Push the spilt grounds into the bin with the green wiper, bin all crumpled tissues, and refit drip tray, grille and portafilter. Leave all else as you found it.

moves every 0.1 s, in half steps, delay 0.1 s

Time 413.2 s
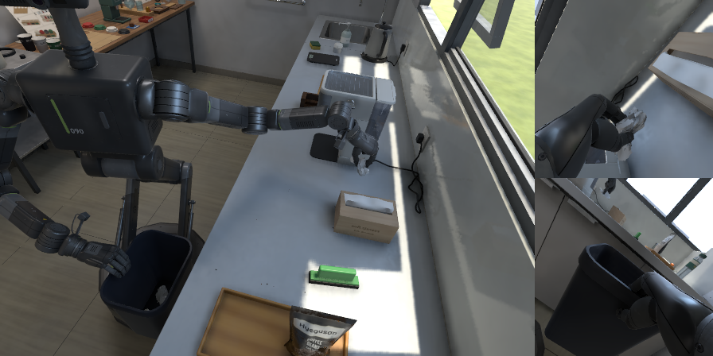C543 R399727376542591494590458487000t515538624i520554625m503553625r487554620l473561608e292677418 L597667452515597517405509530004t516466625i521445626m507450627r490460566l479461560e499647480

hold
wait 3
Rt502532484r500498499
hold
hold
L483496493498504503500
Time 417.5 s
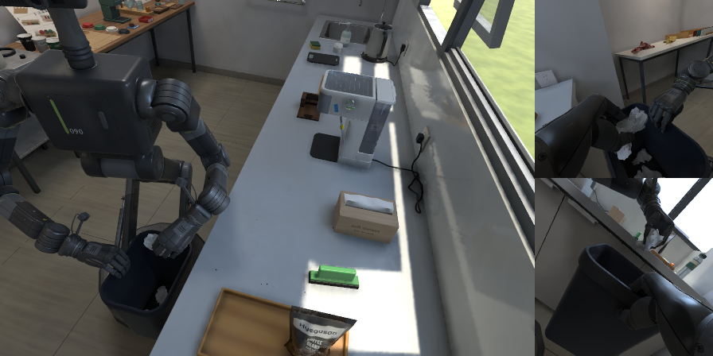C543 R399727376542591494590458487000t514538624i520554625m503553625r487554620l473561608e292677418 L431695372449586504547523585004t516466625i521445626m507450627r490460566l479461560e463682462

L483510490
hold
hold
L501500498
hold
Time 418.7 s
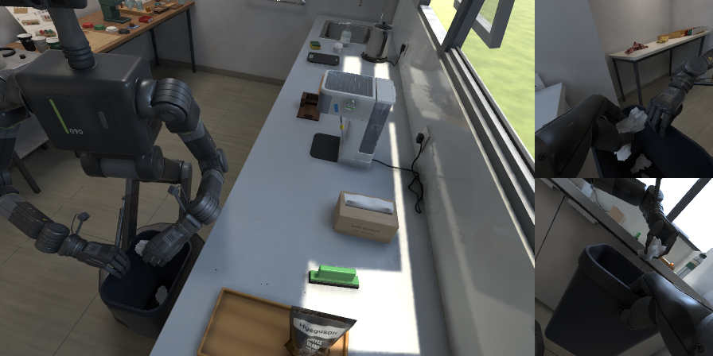C543 R399727376542591494590458487000t514538624i520554625m503553625r487554620l473561608e292677418 L428697370450586505549524584004t516466625i521445626m507450627r490460566l479461560e463683461

hold
Lt498498499i503497499m500488500
Lt498504499i503490499m500483498
Lt498511498i504482499m499476496
Lt499518498i502480499m499477496
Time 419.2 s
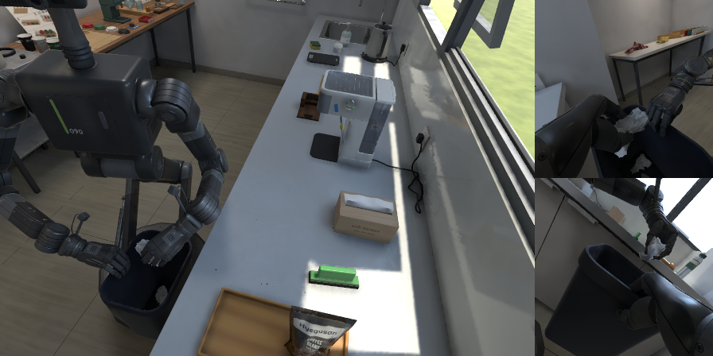C543 R399727376542591494590458487000t514538624i520554625m503553625r487554620l473561608e292677418 L428697370450586505549524584014t515467625i523439625m507438626r490460566l479461560e463683461

Lt500519500i500482500m500483500
Lt501518501i499485501m500486502
Lt501517501i499485501m500487502
hold
hold
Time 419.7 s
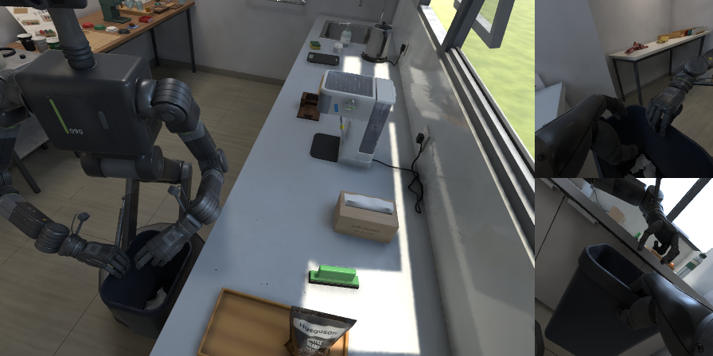C543 R399727376542591494590458487000t514538624i520554625m503553625r487554620l473561608e292677418 L428697370450586505549524584068t515494625i524412626m506411625r490460566l479461560e463683461

hold
hold
hold
hold
hold
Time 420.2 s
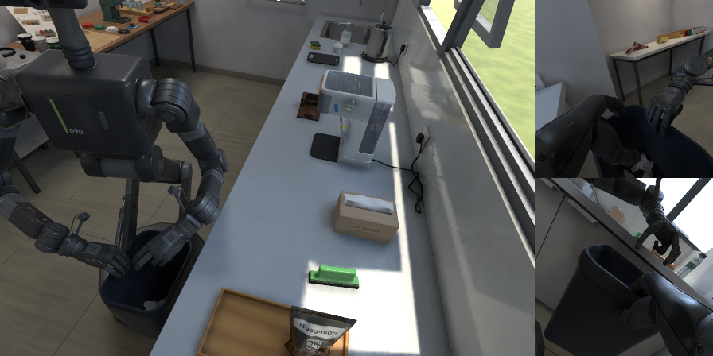C543 R399727376542591494590458487000t514538624i520554625m503553625r487554620l473561608e292677418 L428697370450586505549524584075t515498624i524409626m506408625r490460566l479461560e463683461

hold
hold
hold
L499496497
L502488489498494499500
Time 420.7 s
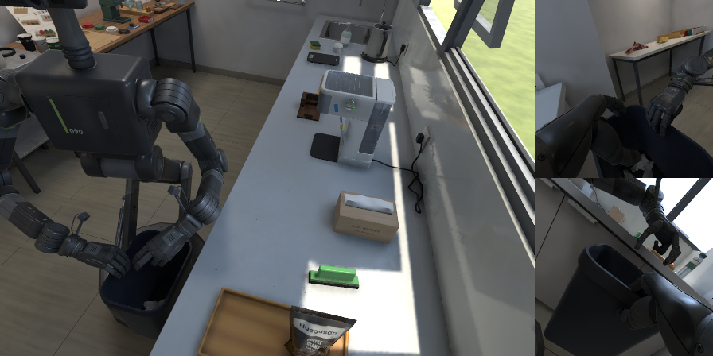C543 R399727376542591494590458487000t514538624i520554625m503553625r487554620l473561608e292677418 L428697370450586505549524584075t515498624i524409626m506408625r490460566l479461560e463683460

L502476476495488497500
L504462461492480493500e498506483
L505450447489472491500e507506476
L507444439487468490500
L509444432485468489500
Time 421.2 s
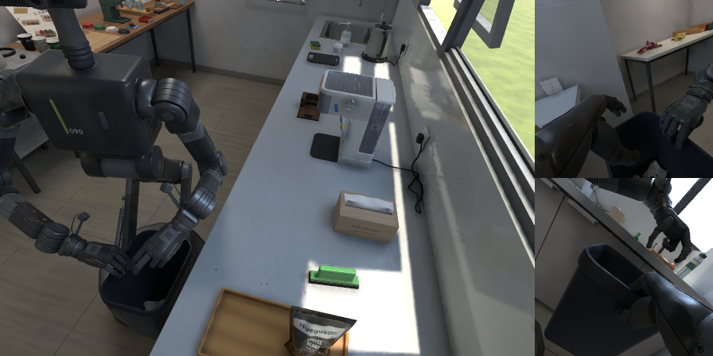C543 R399727376542591494590458487000t514538624i520554625m503553625r487554620l473561608e292677418 L429690362454588493538527589075t515498624i524409626m506408625r490460566l479461560e463684457

L508448431487468490500e494512446
L507450432487468490500e495508444
L507454448489472491500e490508450
L502460473492480493500e502502469
L498470492495490497500e513498485
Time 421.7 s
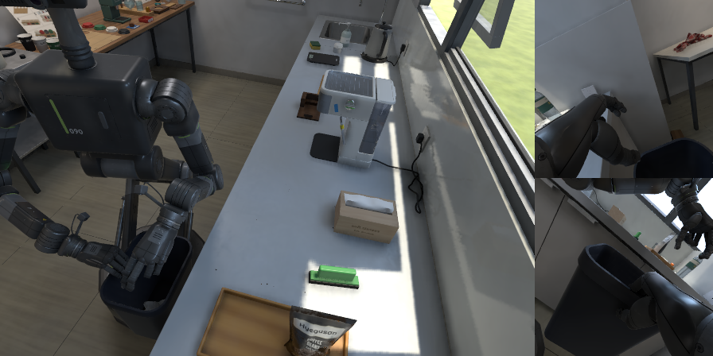C543 R399727376542591494590458487000t514538624i520554625m503553625r487554620l473561608e292677418 L432675343468590469512536592075t515498624i524409626m506408625r490460566l479461560e461687441

L498484499497496498500e509498496
hold
hold
hold
hold
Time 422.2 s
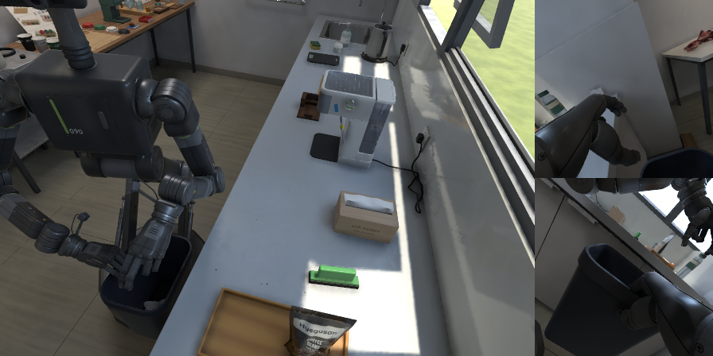C543 R399727376542591494590458487000t514538624i520554625m503553625r487554620l473561608e292677418 L432672343471589466510538592075t515498624i524409626m506408625r490460566l479461560e462687440

L500502500
L499502502
hold
hold
hold
hold
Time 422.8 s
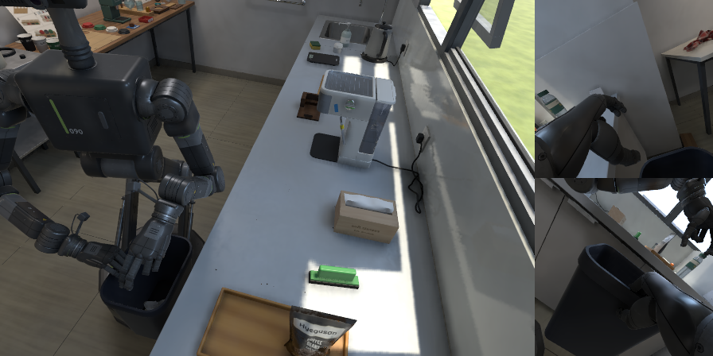C543 R399727376542591494590458487000t514538624i520554625m503553625r487554620l473561608e292677418 L432672343470589466510538592075t515498624i524409626m506408625r490460566l479461560e462687441

hold
hold
hold
hold
hold
hold
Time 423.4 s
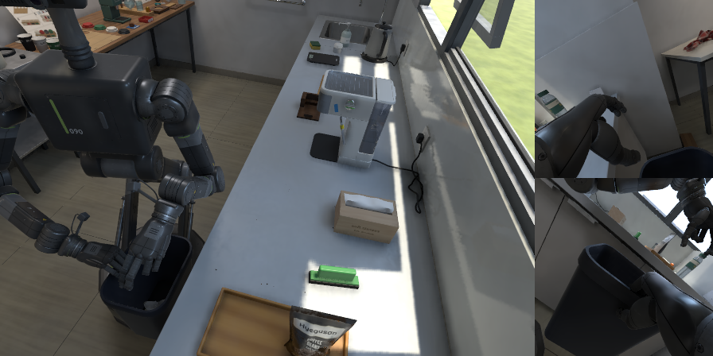C543 R399727376542591494590458487000t514538624i520554625m503553625r487554620l473561608e292677418 L432672343470589466510538592075t515498624i524409626m506408625r490460566l479461560e462687441

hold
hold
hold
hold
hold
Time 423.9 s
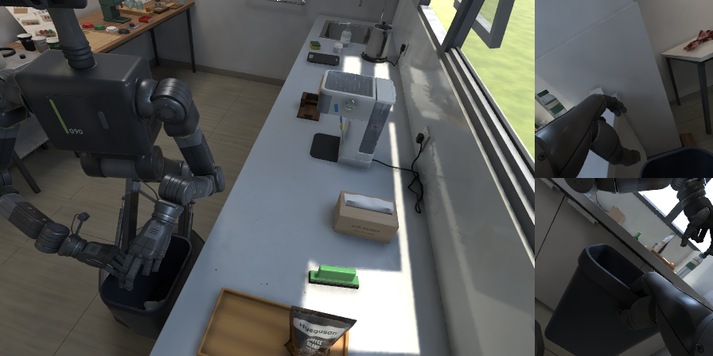C543 R399727376542591494590458487000t514538624i520554625m503553625r487554620l473561608e292677418 L432672343470589466510538592075t515498624i524409626m506408625r490460566l479461560e462687441

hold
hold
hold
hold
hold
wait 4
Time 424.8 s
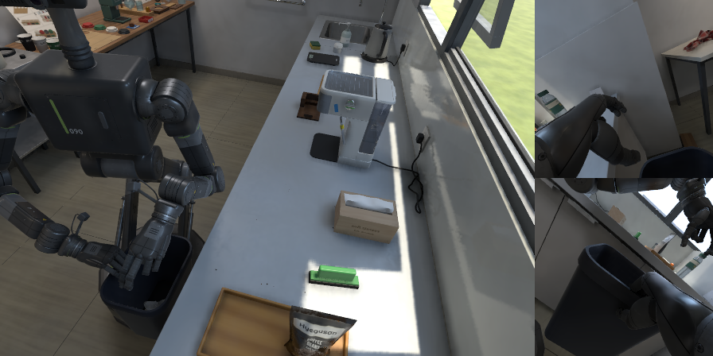C543 R399727376542591494590458487000t514538624i520554625m503553625r487554620l473561608e292677418 L432672343470589466510538592075t515498624i524409626m506408625r490460566l479461560e462687441

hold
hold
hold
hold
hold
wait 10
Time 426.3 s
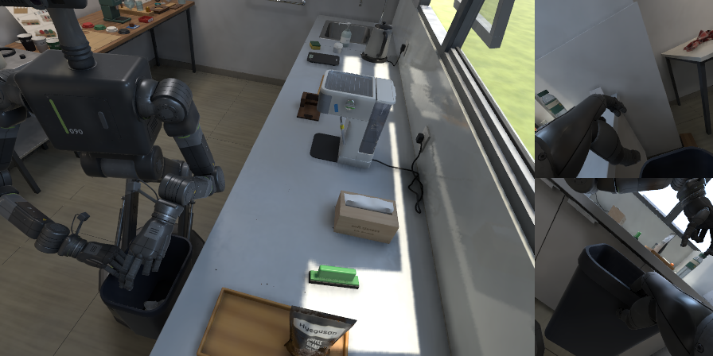C543 R399727376542591494590458487000t514538624i520554625m503553625r487554620l473561608e292677418 L432672343470589466510538592075t515498624i524409626m506408625r490460566l479461560e462687441

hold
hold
B496499501
B487497504
L499498502 B476493508
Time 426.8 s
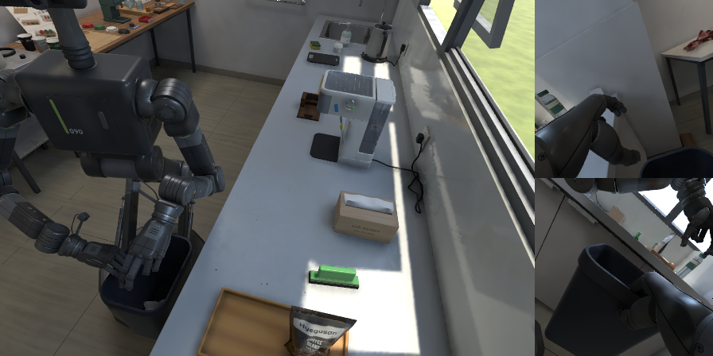C543 R399727377542591495590458487000t514538624i520554625m503553625r487554620l473561608e292677419 L432673344470590467510537592075t515498624i524409626m506408625r490460566l479461560e461687444

B465490512
B456487515
B448485517
B444484519
B442484520
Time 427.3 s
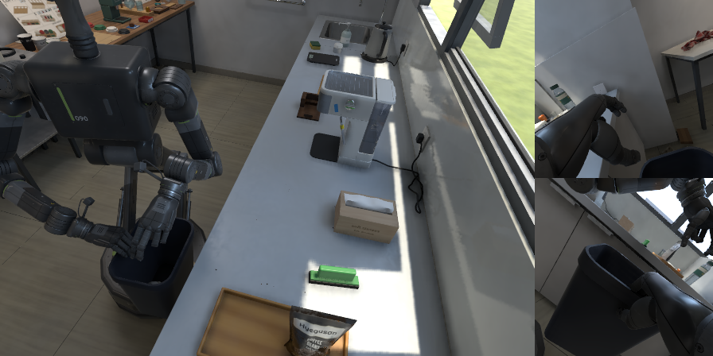C543 R396727401542591497590458492000t514538624i520554625m503553625r487554620l473561608e286677439 L431673369472590465505538593075t515498624i524409626m506408625r490460566l479461560e454687473

B443484520
B444484519
B450485517
B457488514
B466491511
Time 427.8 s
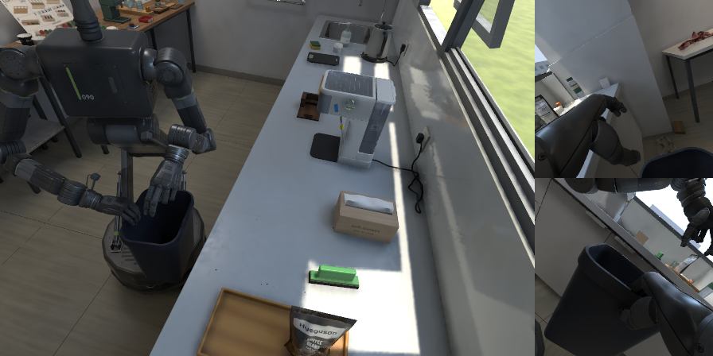C543 R391726432542591499591458499000t514538624i520554625m503553625r487554620l473561608e278677461 L427672403475589463498538592075t515498624i524409626m506408625r490460566l479461560e444687506

B476493508
B488496505
B494499502
B490499503
B479498507
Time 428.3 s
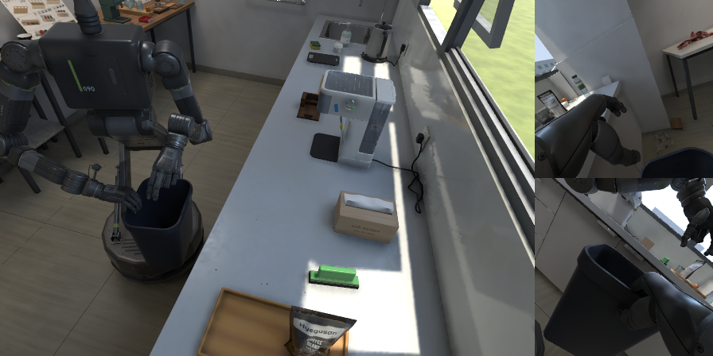C543 R389727441542591501591458501000t514538624i520554625m503553625r487555620l473561608e276677467 L426673413476590463496538593075t515498624i524409626m506408625r490460566l479461560e441687515

B468496511
B458495514
B450494516
B445493518
B442492519
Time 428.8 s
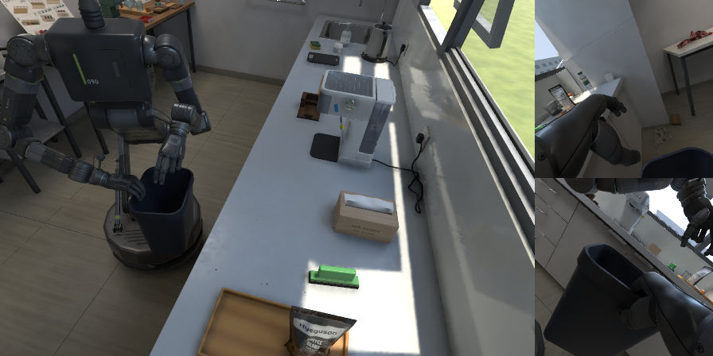C543 R386727464542591503590458505000t514538624i520554625m503553625r487555620l473561608e272677485 L425673437478589461492538592075t515498624i524409626m506408625r490460566l479461560e434687543

B442492520
B443493519
B447494518
B453494516
B461495513
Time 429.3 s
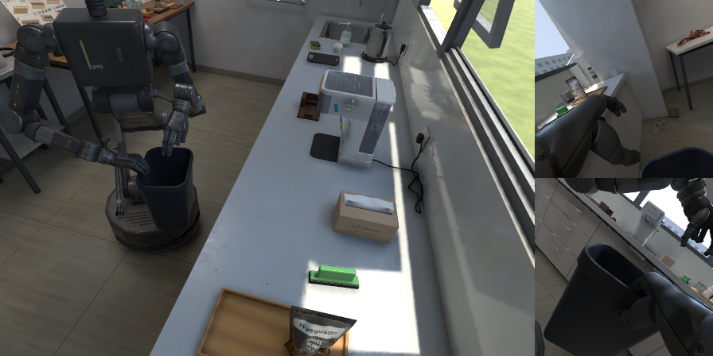C543 R381727495542591505590458512000t514538624i520554625m503553625r487555620l473561608e266677508 L421672472481589460485538591075t515498624i524409626m506408625r490460566l479461560e423687576

B469496510
B480498507
B491499503
hold
hold
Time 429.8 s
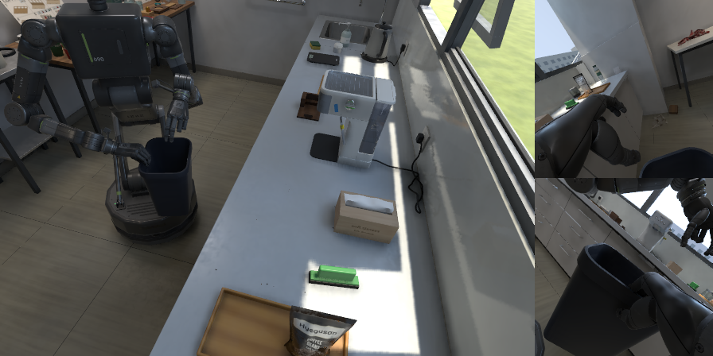C543 R378727507542591507589458514000t514538624i520554625m503553625r486555620l473561608e263677515 L419672485482589459482538591075t515498624i524409626m506408625r490460566l479461560e419687587

hold
hold
Rt503532484i500485494
hold
hold
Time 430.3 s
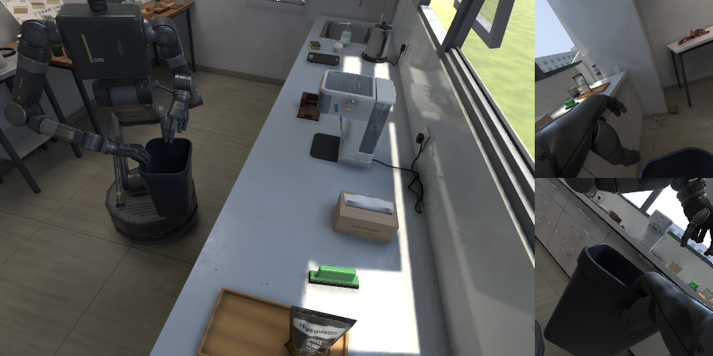C543 R378727507542591507589458514000t514538624i521554625m503553625r487555620l473561608e263677515 L419672485482589459482538591075t515498624i524409626m506408625r490460566l479461560e419687587

hold
hold
R498500483499504497500 L504502489
R498504464498508496500 L509506480
R497510438496512495500 L510504478503498499500
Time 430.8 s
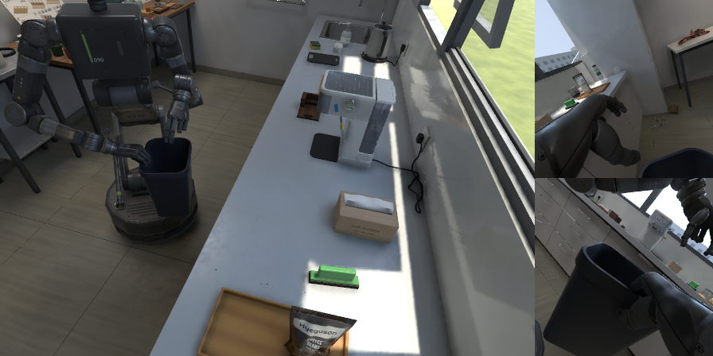C543 R378727504542591505590458513000t514538624i523553625m503553625r486555620l473561608e263677514 L420673483482589459482538591075t515498624i524409626m506408625r490460566l479461560e419687585

R495516416493516496500 L509500480504496498500
R496520403490520497500 L512498475504494498500
R494522398490522497500 L517500466505494499500
R493522399491522495500 L521504456505494499500
R493524399493522496500 L524506451505494499500
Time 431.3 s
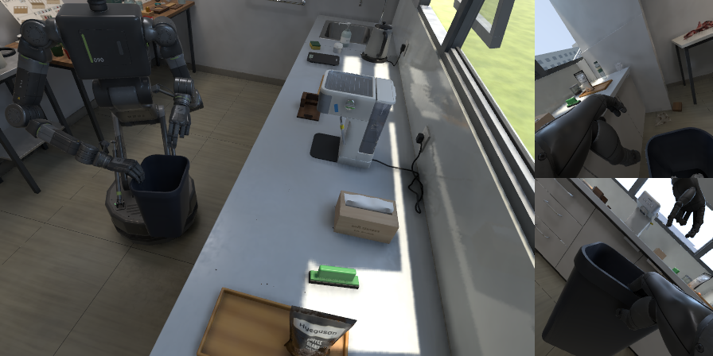C543 R377734480543590492590457500000t514538624i523553625m503553625r486555620l473561608e268677511 L424674476485591462479534592075t515498624i524409626m506408625r490460566l479461560e422687575

R491530400496526495500 L524506451505494499500
R488536405500528496500 L521504452504492500500
R484544408505532496500 L515504453504494500500
R480548410507534495500 L511502458505494503500
R480550415507532495500t504533484r501495498 L507502465
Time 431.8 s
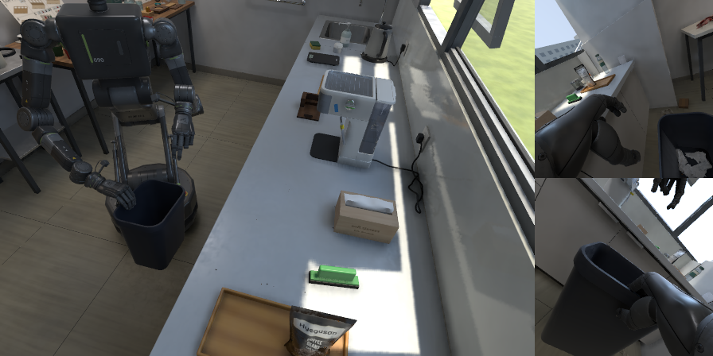C543 R373745452540590482587456476000t514538624i523553625m503553625r486556620l473561608e282681511 L430676462487593466474529592075t515498624i524409626m506408625r490460566l479461560e424685561

R482544423506530494500 L502502473502496504500e510492475
R486532444506524494500 L499500481e518492485
R491518467503514495500 L500498488501498503500e517492491
R497506485499506497500 L498498496e508496498
R499496497
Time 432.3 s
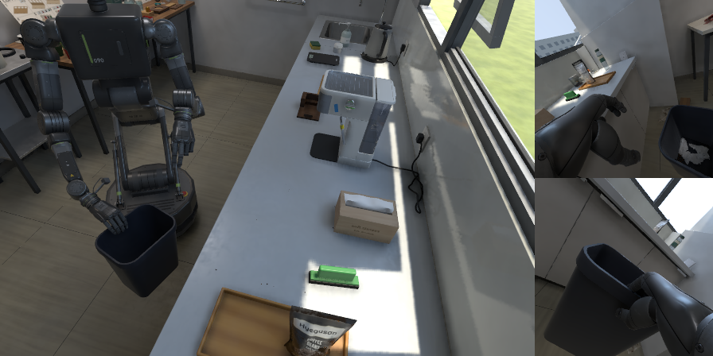C543 R370756436538590480579457456000t515537624i523553625m503552625r487554620l473561608e296681508 L430677456485594468470526592075t515498624i524409626m506408625r490460566l479461560e426683558

hold
hold
hold
hold
L498496503
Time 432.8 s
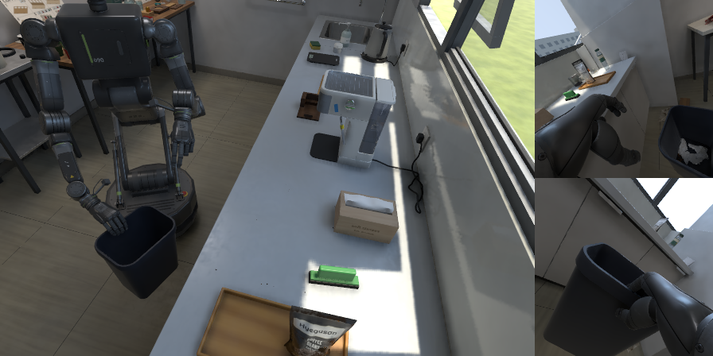C543 R369756435538590479579457456000t515537624i523553625m503552625r487554620l473561608e297680508 L430677456484593468470526592075t515498624i524409626m506408625r490460566l479461560e426683558

R501492503 L500494504
L500496504
R498492503497500498500
hold
R499494502
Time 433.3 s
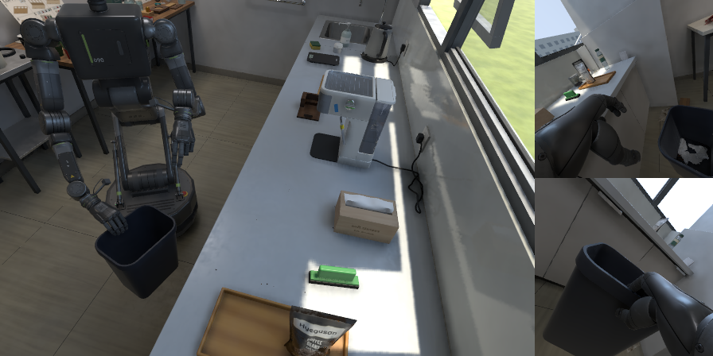C543 R370756436538590479579457456000t515537624i523553625m503552625r487554620l473561608e296681508 L430676456484593468470526592075t515498624i524409626m506408625r490460566l479461560e427683558

Rt504533483i497485493r501496498
hold
R499498502 L499502502
R499508502i500486494e489514498 L499510502e504512500
R498518503e481528496 L497522501e510524499
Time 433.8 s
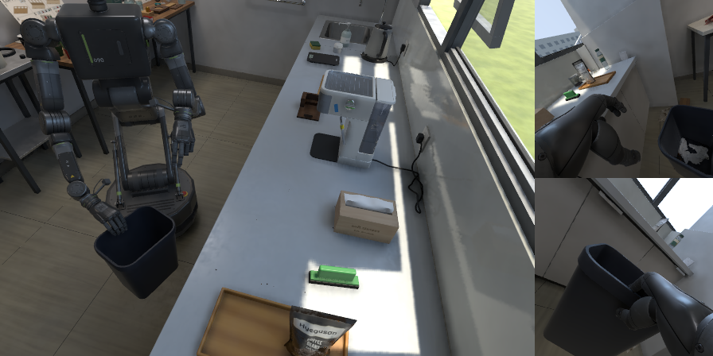C543 R370756436538590479579457456000t515538624i520554625m503552625r487553619l473561608e296681507 L430677456484593468470526592075t515498624i524409626m506408625r490460566l479461560e427684558

R498530503499500497500e480540498 L497532501e510536499
R499536502i498484493e483544497 L499538502500500500500e508542498
R499542502e489550496 L499548502e507546500
R496550502e497550498 L499556502502500501500e505548503
R499544502e494548499 L499548502e506546501
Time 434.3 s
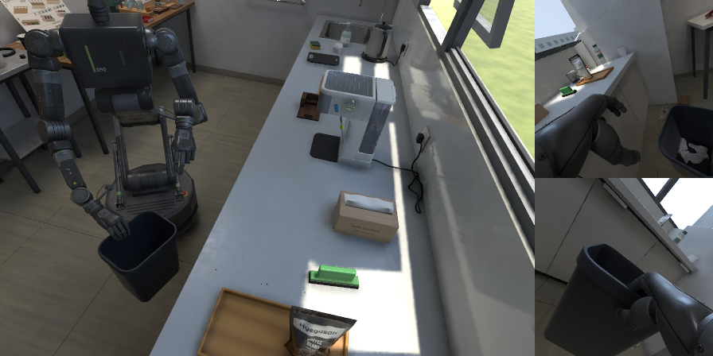C543 R369768436537590479579457456000t515537624i524553625m503552625r487554620l473561608e293693505 L430689456484594469470526592075t515498624i524409626m506408625r490460566l479461560e429696559

R501536503e487548499 L499540502e505544499
R499532502499500497500e479548497 L499534502e505544496
R498534503e479548497 L499536502e506546497
R499536502e483548497 L499540502e506546497
R499534502e481550496 L499540502e506546497
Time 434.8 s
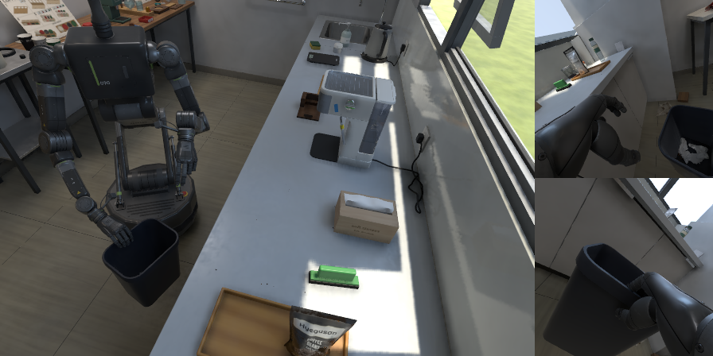C543 R369781437537591480579458455000t515537624i524553625m503552625r487554620l473561608e289706503 L430701456484594469470525592075t515498624i524409626m506408625r490460566l479461560e430709558

R499534502e481548493 L499540502e507546495
R499534502t505534483i496484492e479548492 L499538502e507548492
R499536502e479550492 L499538502e507548492
R499534502e482548492 L499538502e508548493
R500536500e483548493 L499542502e508548493
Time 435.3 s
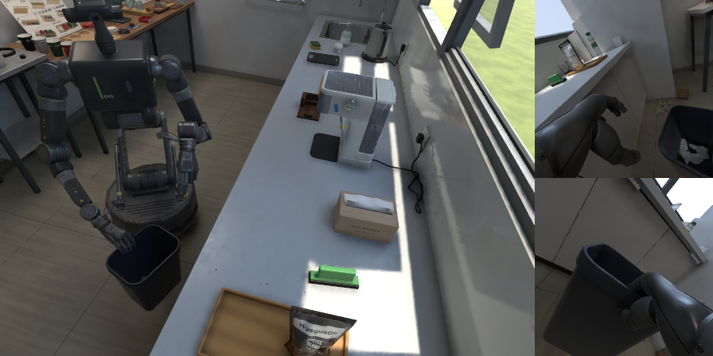C543 R369793437537591480579458455000t515537624i522553625m503552625r487554620l473561608e284718499 L430713456484594469470525592075t515498624i524409626m506408625r490460566l479461560e432722557

R500534500e483548490 L499538502500500500500e508548491
R501532503e479548488 L499538502e509550489
R500532500e480548486 L499536502e510550490
R500534500e480548486 L499536502e510550490
R500532500e479546484 L499536502e511550488
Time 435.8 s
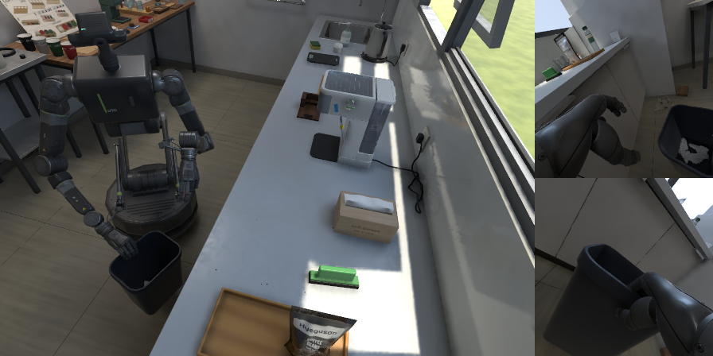C543 R369804437537591480579458455000t516537624i522553625m503552625r487553619l473561608e278731494 L430725456484594469470525592075t515498624i524409626m506408625r490460566l479461560e435736555

R502528501e477544480 L499534502e512550486
R501526498e477544480 L499530502e513550485
R499522497498500496500e477546484 L499526502498500499500e516550479
R501512498e477544491 L499516502e517544478
R502500497496500495500e486522485 Le514526483
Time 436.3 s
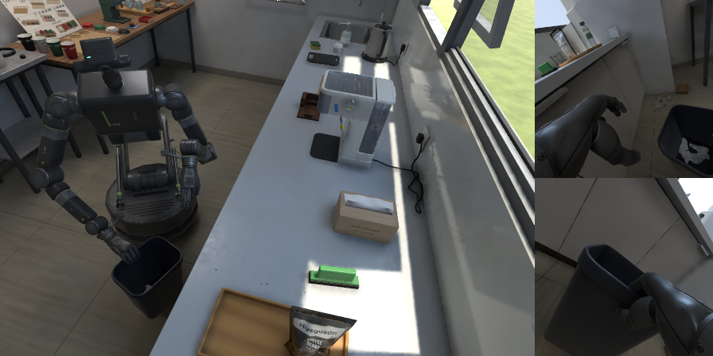C543 R369813436537591480579458455000t516537624i522553625m503552625r487553619l473561608e272743488 L430734456484594469470526592075t515498624i524409626m506408625r490460566l479461560e439749550

R500492496e495502488 L499496502
Re500496496
Re503500502 L499502502500500500500
R501496503e504506509
Re505508512
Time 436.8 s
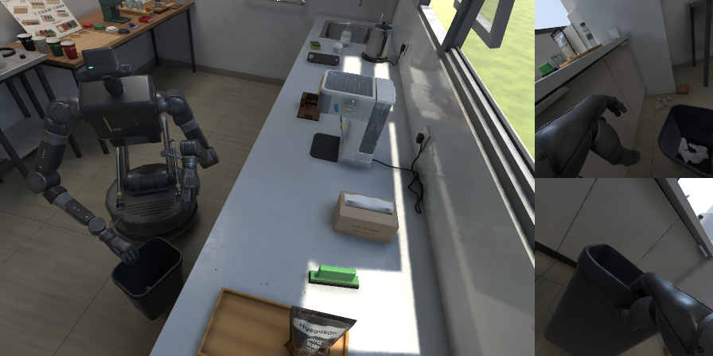C543 R369813436538590479579457456000t516537624i522553625m503552625r487553619l473561608e271742485 L430733456485594468470526592075t515498624i524409626m506408625r490460566l479461560e440750549

hold
hold
R501492503
hold
hold
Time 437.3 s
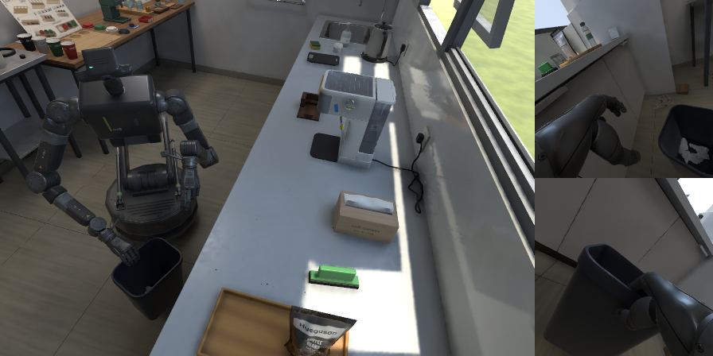C543 R369813436538590479579457456000t516537624i522553625m503552625r487553619l473561608e271742485 L430734456485594468470526592075t515498624i524409626m506408625r490460566l479461560e440750549

hold
hold
hold
R503500502497500498500t503534483
R504510500
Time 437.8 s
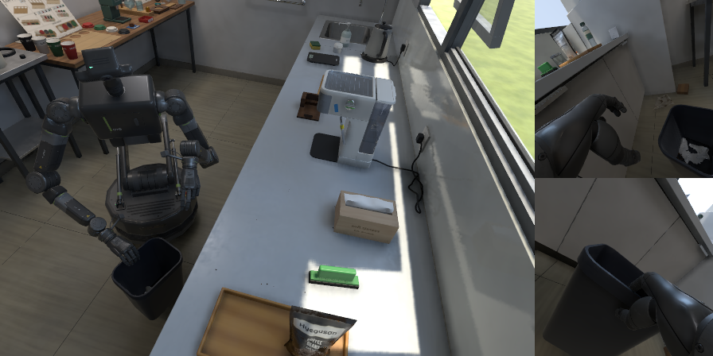C543 R369813436538590479579457456000t516537624i522553625m503552625r487553619l473561608e271742485 L430734456485594468470526592075t515498624i524409626m506408625r490460566l479461560e440750549

R507524500
R507536500497502501500
R505542503
R503538499
R502528501
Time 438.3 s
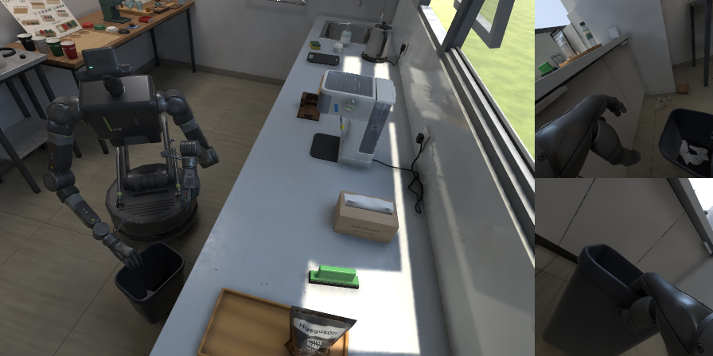C543 R371824435536591478579458456000t515537624i522553625m503552625r487553619l473561608e284752499 L430734456485594468470526592075t515498624i524409626m506408625r490460566l479461560e440750549

R501520503
R500512500
R500510500
R499506502498500499500
R501502503
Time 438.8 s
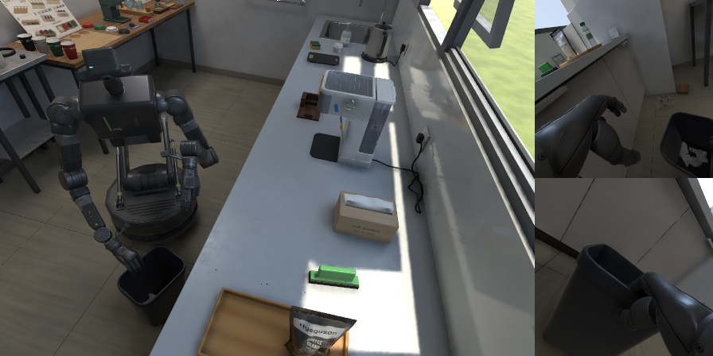C543 R371831435536591478579458456000t515537624i522553625m503552625r487553619l473561608e291754502 L430734456485594468470526592075t515498624i524409626m506408625r490460566l479461560e440750549

hold
hold
hold
L499496502
hold
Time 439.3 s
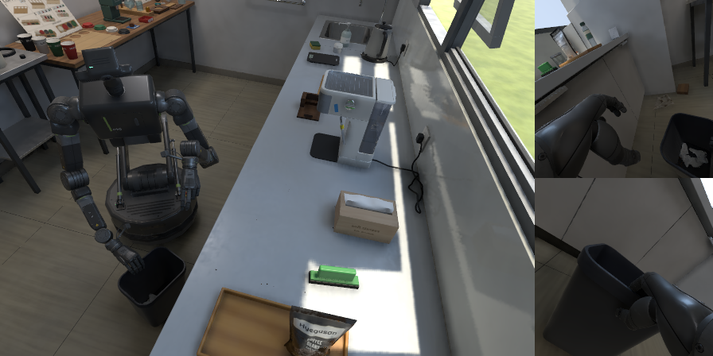C543 R371831435536591478579458456000t515537624i522553625m503552625r487553619l473561608e292754502 L430734456484594468470526592075t515498624i524409626m506408625r490460566l479461560e440750549

hold
hold
R499496502
R499500502
R499502502
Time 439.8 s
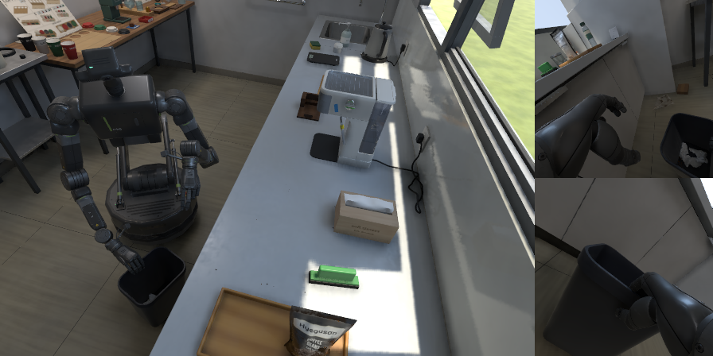C543 R371832435536591478579458456000t515537624i522553625m503552625r487553619l473561608e293754502 L430733456484594468470526592075t515498624i524409626m506408625r490460566l479461560e440750549

R500502500
hold
hold
hold
hold
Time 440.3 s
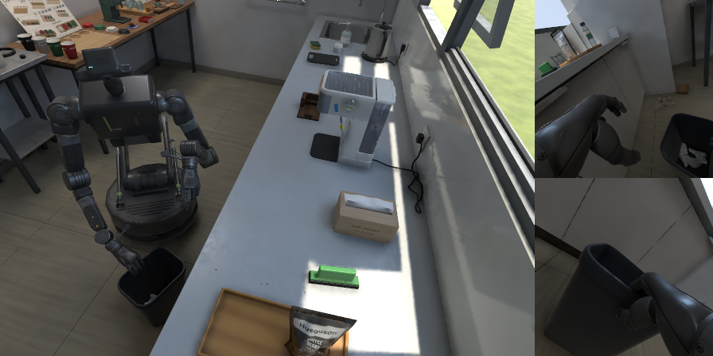C543 R371832435536591478579458455000t515538624i522554625m503552625r487553619l473561608e294754502 L430734456485594468470526592075t515498624i524409626m506408625r490460566l479461560e440750549

R499496502
hold
R499498502499500502500t502524490i498488495m502492496r500498499
Rt500507498i499496499m501498499r500499500
Rt500499500i500501500m500501500r500501500l500501500
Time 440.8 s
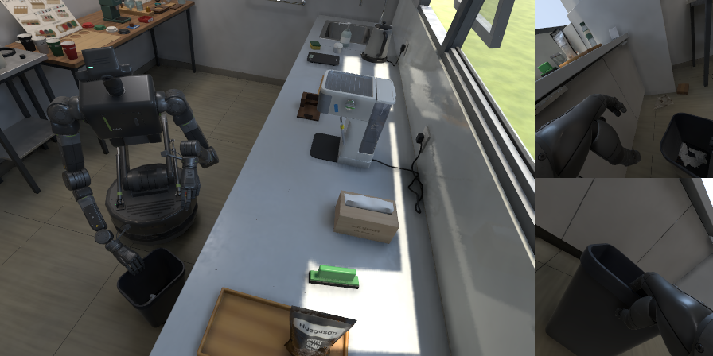C543 R371833435535591479579459455000t516538624i521554625m504552625r487553619l473561608e293754502 L430734456484594468470526592075t515498624i524409626m506408625r490460566l479461560e440750549

Rt500498500m499501500r500502500l500502500
Rt500498500i501501500m499502500r500503500l500503500
Rt500498500i500502500m499502500r500503500l500503500
Rt500494500i500506500m500508500r500507501l500506500
Rt499490500i500514500m500513500r500513501l500512501
